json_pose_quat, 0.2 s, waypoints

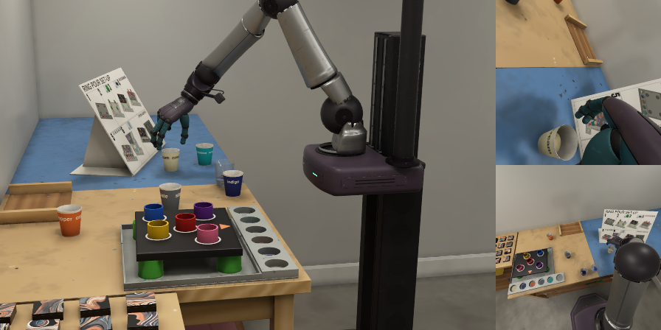R 509 -238 926, 13 -22 -97, 87 50 0, 76, tips 15 2 125, 24 93 126, 6 93 125, -10 40 66, -21 39 59. Base. Camera 686 1822 1399, -19 -95 -25, -98 19 1
{"arm": {"position": [0.509, -0.238, 0.926], "rotation": [0.114, 0.496, 0.859, -0.064], "gripper": 0.076, "thumb": [0.015, 0.002, 0.125], "index": [0.024, 0.093, 0.126], "middle": [0.006, 0.093, 0.125], "ring": [-0.010, 0.040, 0.066], "little": [-0.021, 0.039, 0.059]}, "base": [0.000, 0.000, 0.000]}

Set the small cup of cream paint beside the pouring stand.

{"arm": {"position": [0.510, -0.238, 0.897], "gripper": 0.069, "thumb": [0.015, 0.005, 0.125], "index": [0.024, 0.091, 0.126], "middle": [0.006, 0.088, 0.125], "little": [-0.021, 0.038, 0.060]}}
